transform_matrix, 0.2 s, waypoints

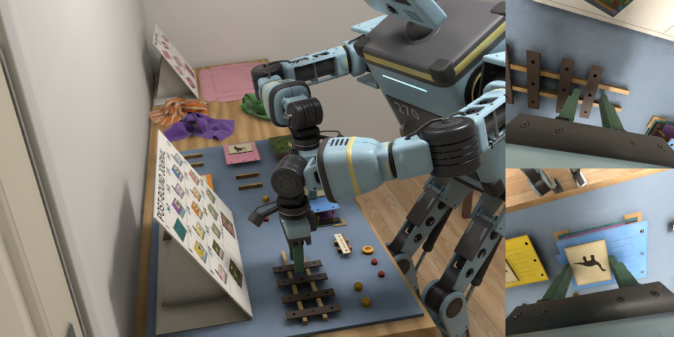R 449 -26 64, 0 1 -100, 30 95 1, 67. L 616 200 39, 0 0 -100, -30 -95 -1, 36. Base. Camera 1072 1084 763, -35 -83 -44, -90 43 -9
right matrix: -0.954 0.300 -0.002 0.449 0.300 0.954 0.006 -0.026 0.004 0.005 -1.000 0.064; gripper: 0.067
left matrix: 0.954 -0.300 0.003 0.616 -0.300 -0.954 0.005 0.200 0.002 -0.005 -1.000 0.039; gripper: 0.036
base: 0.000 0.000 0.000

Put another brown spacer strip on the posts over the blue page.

right matrix: -0.954 0.300 0.000 0.450 0.300 0.954 0.007 -0.025 0.002 0.007 -1.000 0.061; gripper: 0.058
left matrix: 0.954 -0.300 0.005 0.616 -0.300 -0.954 0.005 0.200 0.003 -0.006 -1.000 0.033
